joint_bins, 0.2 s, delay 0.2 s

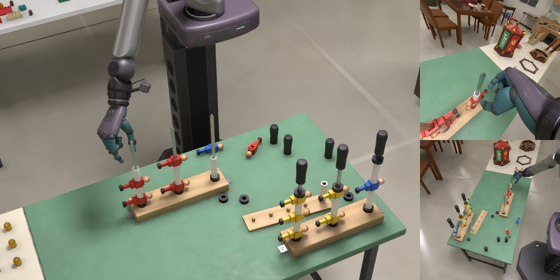R joints 56 46 6 94 93 8 -78, 483 -433 223, 30 17 -94, 50 -86 1, 21, tips 15 22 125, 15 72 125, 6 43 74, -10 40 65, -22 40 59. Torso joints 804. Base. Camera 1781 -709 1464, -68 28 -68, 41 91 -4

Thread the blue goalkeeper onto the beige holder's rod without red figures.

122 130 120 150 159 151 74 58 128 128 128 128 128 128 128 128 128 128 128 128 128 128 128 128 128 128 128
